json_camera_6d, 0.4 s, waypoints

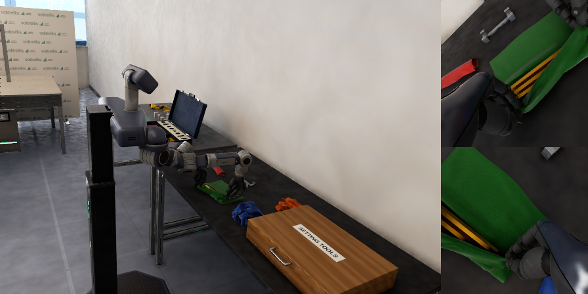R 38 261 1925, -64 76 -6, 48 46 75, 0, tips 15 41 124, 21 51 126, 2 47 125, -13 47 122, -27 49 109. L -128 211 2023, -18 94 28, -82 2 -57, 0, tips 16 -43 122, 21 -57 125, 4 -55 124, -13 -53 122, -27 -55 109. Base. Camera 1799, 8 -93 -35
{"right": {"position": [0.038, 0.261, 1.925], "rotation": [-0.599, -0.454, 0.660, 0.478, 0.458, 0.750], "gripper": 0.000, "thumb": [0.015, 0.041, 0.124], "index": [0.021, 0.051, 0.126], "middle": [0.002, 0.047, 0.125], "ring": [-0.013, 0.047, 0.122], "little": [-0.027, 0.049, 0.109]}, "left": {"position": [-0.128, 0.211, 2.023], "rotation": [0.545, 0.334, -0.769, -0.820, 0.018, -0.573], "gripper": 0.000, "thumb": [0.016, -0.043, 0.122], "index": [0.021, -0.057, 0.125], "middle": [0.004, -0.055, 0.124], "ring": [-0.013, -0.053, 0.122], "little": [-0.027, -0.055, 0.109]}, "base": [0.000, 0.000, 0.000]}

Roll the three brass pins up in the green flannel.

{"right": {"position": [0.038, 0.261, 1.924], "rotation": [-0.599, -0.454, 0.660, 0.478, 0.458, 0.750], "gripper": 0.000, "thumb": [0.019, 0.074, 0.108], "index": [0.019, 0.030, 0.116], "middle": [0.005, 0.038, 0.121], "ring": [-0.013, 0.048, 0.122], "little": [-0.028, 0.049, 0.109]}, "left": {"position": [-0.125, 0.208, 2.025], "rotation": [0.537, 0.340, -0.772, -0.820, -0.003, -0.572], "gripper": 0.000, "thumb": [0.017, -0.054, 0.118], "index": [0.020, -0.047, 0.122], "middle": [0.004, -0.052, 0.123], "ring": [-0.013, -0.051, 0.122], "little": [-0.027, -0.053, 0.109]}, "base": [0.000, 0.000, 0.000]}
